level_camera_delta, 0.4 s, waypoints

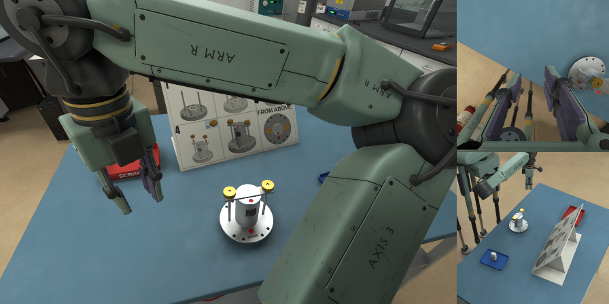R -142 275 225, 0 100 0, 72 0 69, 36. Base. Head -9 40. Camera 489, 0 64 77, 100 0 0

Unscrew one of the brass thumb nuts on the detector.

R552501528500597500500 B500500500 E500500
